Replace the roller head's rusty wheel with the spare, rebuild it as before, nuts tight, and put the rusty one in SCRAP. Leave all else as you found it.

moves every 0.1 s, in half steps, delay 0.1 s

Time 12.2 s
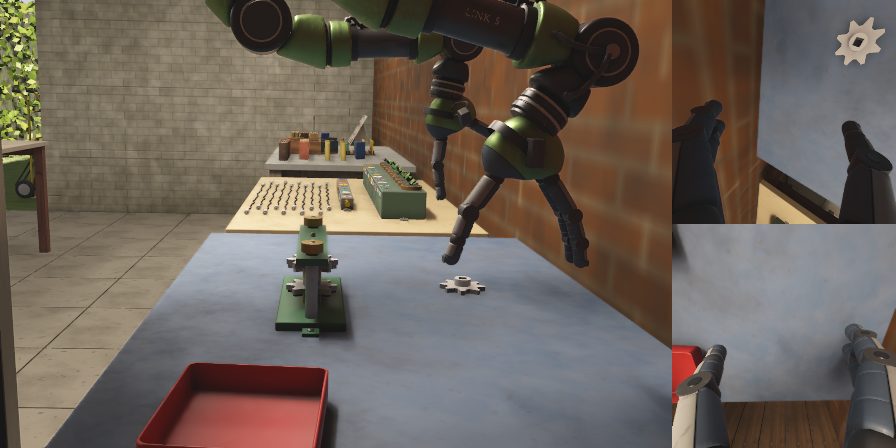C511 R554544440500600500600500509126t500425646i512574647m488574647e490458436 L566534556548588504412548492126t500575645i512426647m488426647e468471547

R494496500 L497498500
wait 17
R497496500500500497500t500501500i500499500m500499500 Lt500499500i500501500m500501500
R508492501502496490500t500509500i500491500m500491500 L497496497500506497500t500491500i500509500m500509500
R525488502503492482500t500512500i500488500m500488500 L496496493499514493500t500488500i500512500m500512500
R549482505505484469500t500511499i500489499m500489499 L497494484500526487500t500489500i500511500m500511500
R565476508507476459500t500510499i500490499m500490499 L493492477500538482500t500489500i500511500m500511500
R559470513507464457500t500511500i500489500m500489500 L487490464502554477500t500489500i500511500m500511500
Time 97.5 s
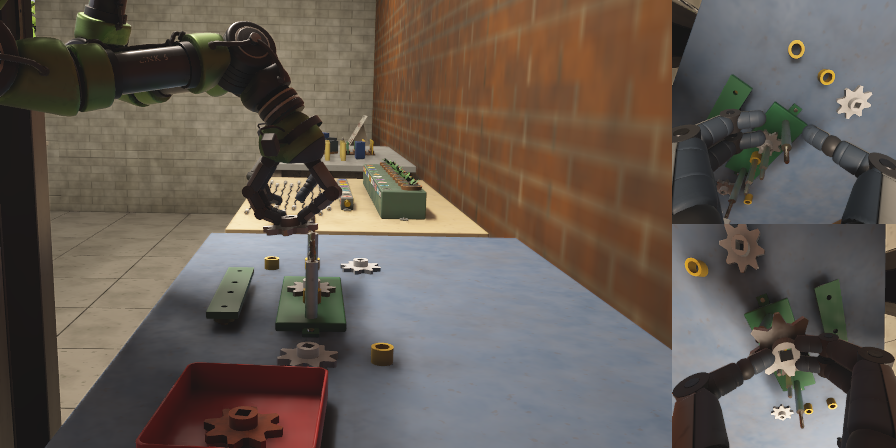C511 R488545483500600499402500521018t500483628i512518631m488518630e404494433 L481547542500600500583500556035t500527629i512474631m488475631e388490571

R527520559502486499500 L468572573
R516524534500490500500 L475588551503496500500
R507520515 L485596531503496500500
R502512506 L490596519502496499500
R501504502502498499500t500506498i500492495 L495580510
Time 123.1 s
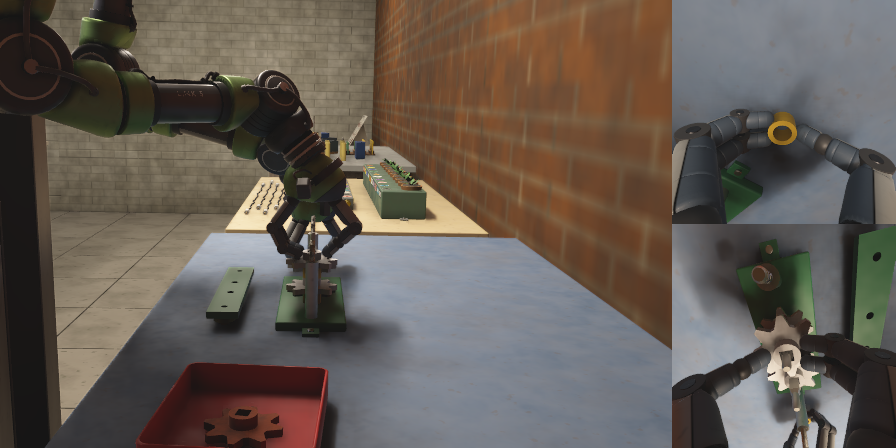C511 R494560495500600500400500509031t500477629i512525631m488525631e413495439 L493579559500600501581500559020t500519630i512482631m488482631e398494559

Rt500498500 Lt500491494i500506496m500506496
R498498501 L499498498t500492495i500506497
R498490501 L499488498t500492497i500507497m500508497
R497478500 L499472498t500495498i500506497m500507497
R497460500 L499440498499506498500t500496499i500505498m500506497
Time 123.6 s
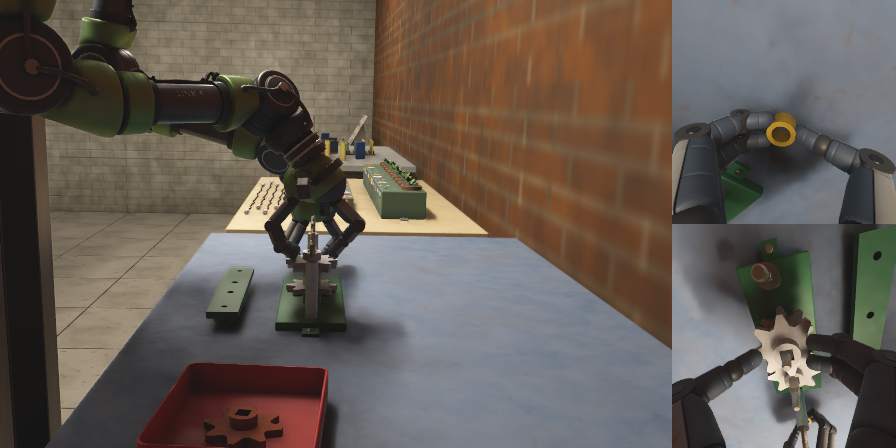C511 R494560495500600500400500509042t500470629i512529631m488529631e413495439 L493579559500600501581500559017t500517627i512483630m488482630e398494559

R497442497 L497410497500514500500
R492434491500504500500 L499388490500520500500
R487438482500508500500 L497380484500522500500
R477454467500510500500 L498384473500522500500
R470472452500512500500 L499394462500520500500t500494498i500506498m500507497
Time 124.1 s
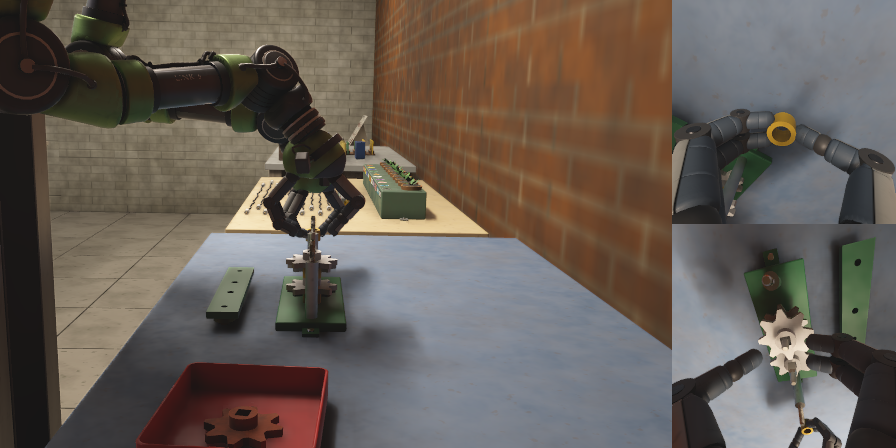C511 R494550494500600500400500510042t500470629i512529631m488529631e412495438 L493563558500600500585500552018t500517628i512483630m488482630e393493559

R456486430500514500500 L500412445500520500500t500493497i500507497m500508496
R444494411500518500500 L500430426500520500500
R434498393500520500500 L501454404498520501500t500496498i500505497m500506497
R426498384500522500500 L501474385498522501500
R424500378500524500500 L501490370498524501500
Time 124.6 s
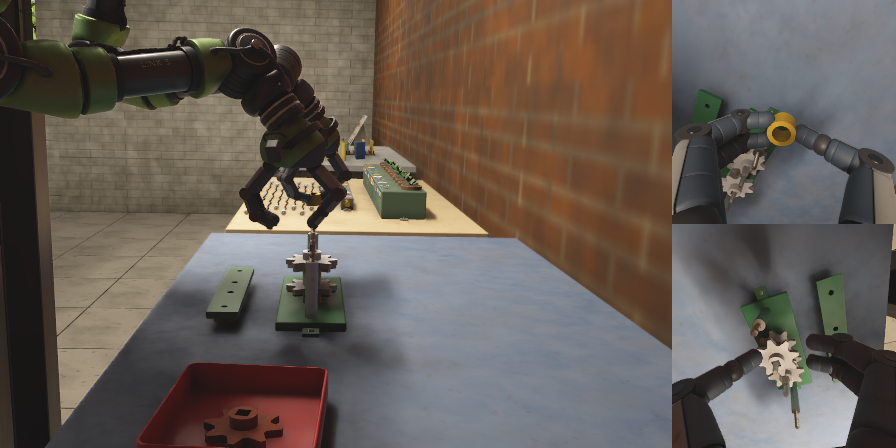C511 R486547481500600500402500520042t500470629i512529631m488529631e401493430 L493547547501600501592499540018t500517628i512483630m488482630e393492563

R425502380500524500500 L502496361500526500500t500495498
R429514387500524500500 L502500361500524500500t500493497i500506497m500507496
R435528397497522500500 L503500368497524500500i500507497m500508496
R447550417497520500500 L501508388497520500500
R459570437497520500500 L501514412497516500500
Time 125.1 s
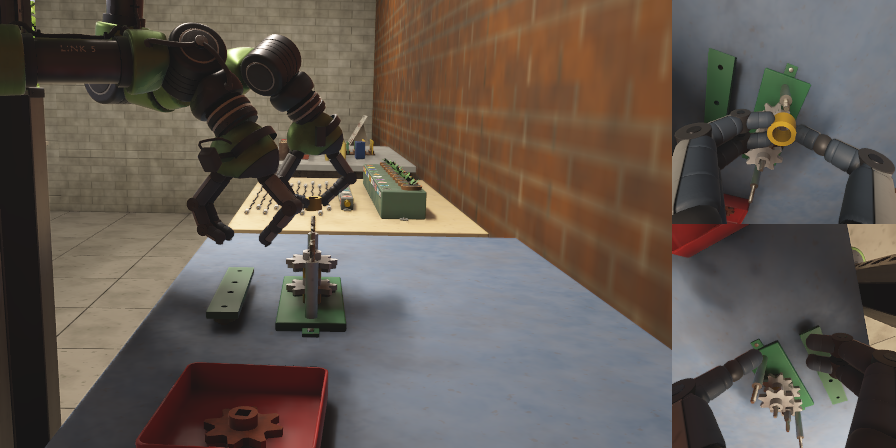C511 R472549459500600501406500535042t500470629i512529631m488529631e379484424 L494546521501600501597499525018t500517628i512483630m488482630e405495565

R473582460500518500500 L499522443498512501500
R483586477500516500500 L501526467498510501500t500496499i500505498m500506497
R490572488500512500500 L500522487
R495554494500510500500
R499532498
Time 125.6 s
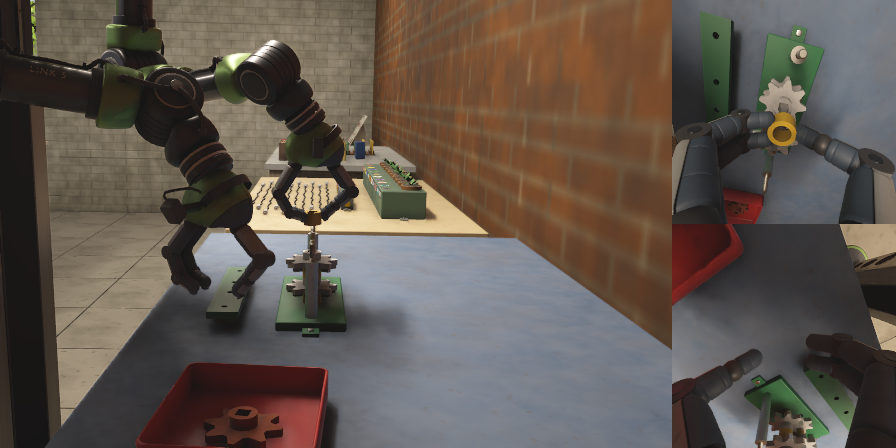C511 R466563450500600500411500546042t500470629i512529631m488529631e374482427 L494550509500600500599500516018t500518629i512483630m488482630e411495562

hold
hold
hold
hold
L498512501
L498528501502500499500
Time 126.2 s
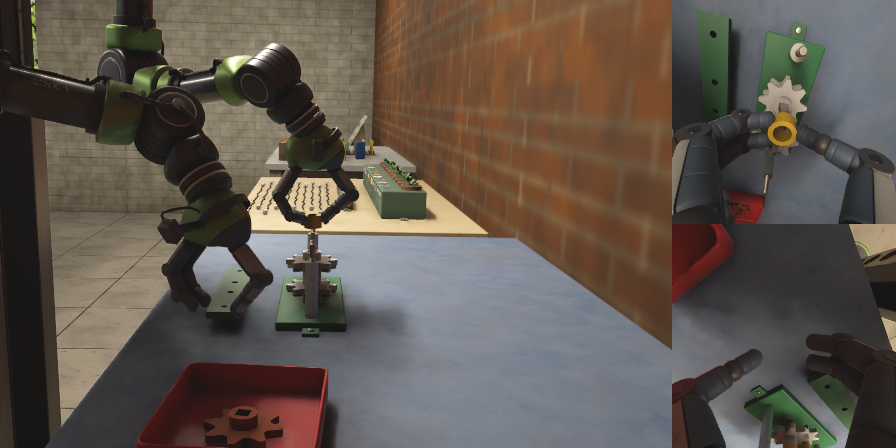C511 R466567449500600500412500548042t500470629i512529631m488529631e375483428 L494550509500600500599500516018t500518629i512483630m488482630e410495562

L498546501
L498558501
L500554500
L500542500
L500524500
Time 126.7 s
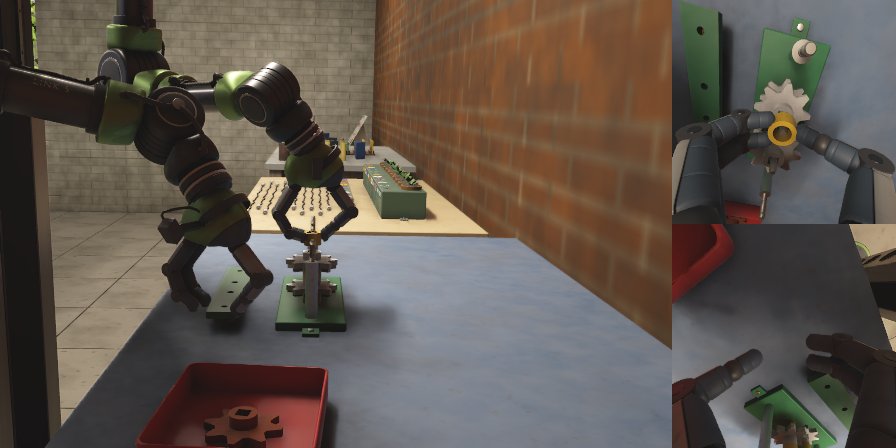C511 R466567449500600500412500548042t500470629i512529631m488529631e375483428 L494558509500600501599500516018t500518629i512483630m488482630e411495562

L498512501
hold
hold
hold
Lt500496499i500503498m500504498
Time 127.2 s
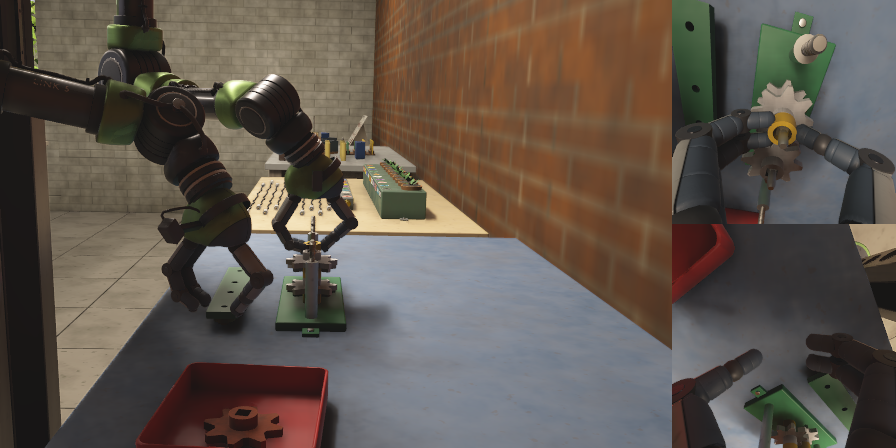C511 R466567449500600500412500548042t500470629i512529631m488529631e375483428 L494561509500600500599500516018t500518629i512483630m488482630e411496562

Lt500499499i500501499m500501499
Lt500501500i500499500m500499500
Lt500502500i500498500m500498500
Lt500503500i500497500m500497500
Lt500504500i500495500m500495500
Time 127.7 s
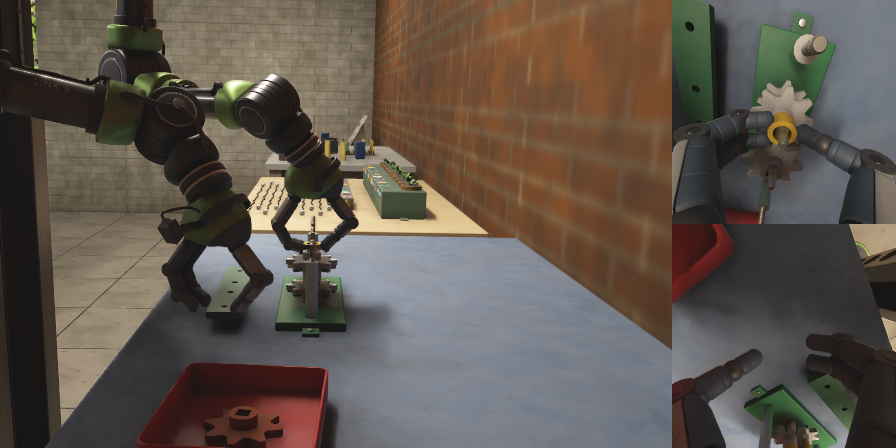C511 R466567449500600500412500548042t500470629i512529631m488529631e375483428 L494561509500600500599500516022t500520629i512481631m488480630e411496562

Lt500512500i500488500m500488500
Lt500514504i500486504m500487504
hold
hold
L498498501
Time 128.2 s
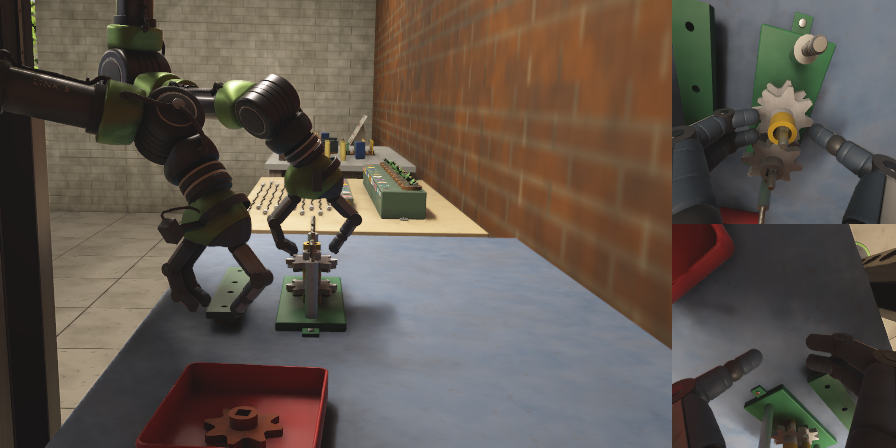C511 R466567449500600500412500548042t500470629i512529631m488529631e375483428 L494561509500600500599500516050t500535633i512467634m488467634e411495562

L498490501i500499500m500499500
L498476501
L500454500
L497436500
L489430496500502500500
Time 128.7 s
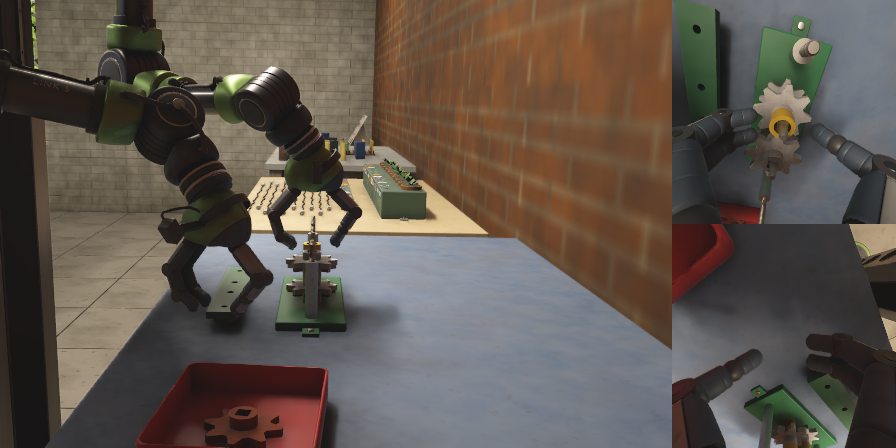C511 R466567449500600500412500548042t500470629i512529631m488529631e375483428 L494557509501600500599499516052t500535633i512466634m488466634e411495562

L476434494
L458452491500504500500
L439472487500506500500
L411488479500508500500
L391500472500510500500
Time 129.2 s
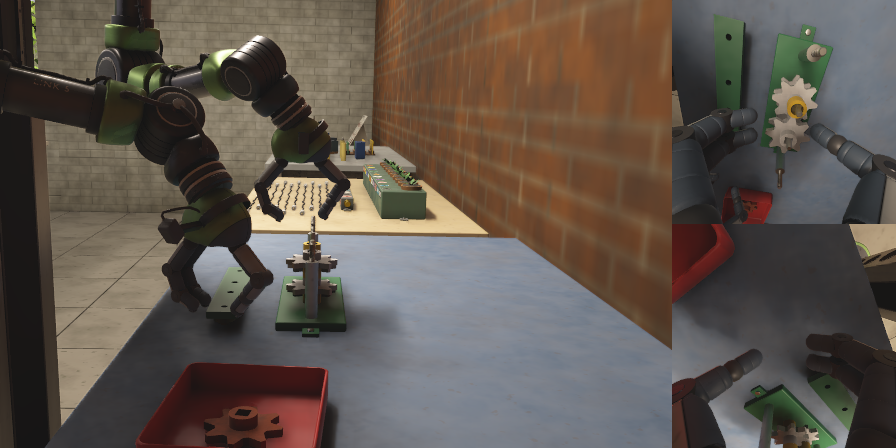C511 R466567449500600500412500548042t500470629i512529631m488529631e375483428 L487547508501600500599499514053t500535633i512466634m488465634e409495565

L383518471500510500500
L391540475498510501500
L414564479500510503500
L437584485500510503500
L460594490
